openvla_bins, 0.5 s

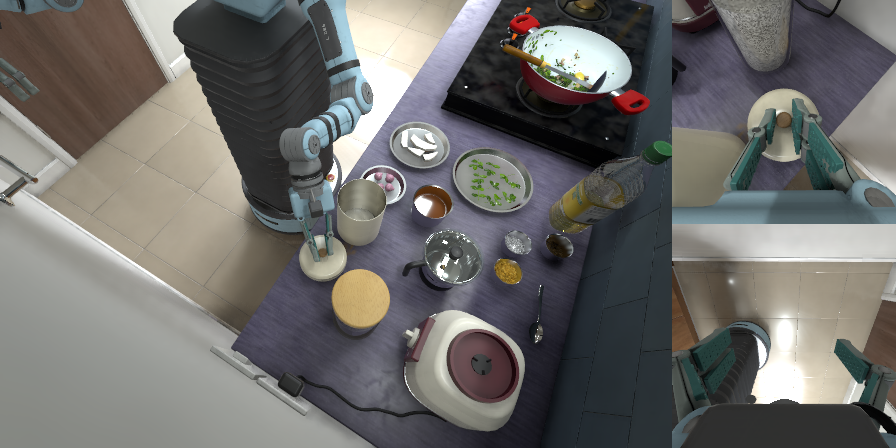R -818 -349 801, 0 45 89, -87 -45 23, 120. L -31 54 696, 16 88 45, -97 23 -12, 20. Camera 715, 0 -45 -89

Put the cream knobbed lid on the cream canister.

128 128 128 128 128 128 255 128 105 53 128 128 128 26
